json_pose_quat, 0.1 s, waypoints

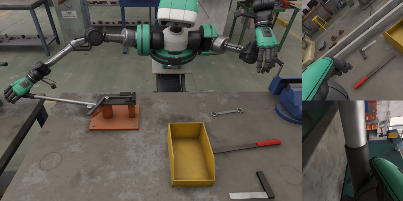R 461 -886 55, 2 -73 -68, 97 -14 18, 20, tips 17 29 124, 21 64 125, 4 65 125, -12 65 122, -27 67 109. L 566 267 326, 1 0 -100, -100 0 -1, 96, tips 15 12 123, 21 -106 124, 4 -106 125, -13 -107 122, -28 -104 102. Camera 1270 -167 707, -77 1 -64, 1 100 0
{"right": {"position": [0.461, -0.886, 0.055], "rotation": [0.317, 0.715, 0.575, -0.238], "gripper": 0.020, "thumb": [0.017, 0.029, 0.124], "index": [0.021, 0.064, 0.125], "middle": [0.004, 0.065, 0.125], "ring": [-0.012, 0.065, 0.122], "little": [-0.027, 0.067, 0.109]}, "left": {"position": [0.566, 0.267, 0.326], "rotation": [0.001, -0.709, 0.706, -0.004], "gripper": 0.096, "thumb": [0.015, 0.012, 0.123], "index": [0.021, -0.106, 0.124], "middle": [0.004, -0.106, 0.125], "ring": [-0.013, -0.107, 0.122], "little": [-0.028, -0.104, 0.102]}}

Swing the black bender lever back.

{"right": {"position": [0.474, -0.883, 0.054], "rotation": [0.304, 0.721, 0.570, -0.252], "gripper": 0.005, "thumb": [0.016, 0.053, 0.117]}, "left": {"rotation": [0.000, -0.707, 0.707, 0.000]}}
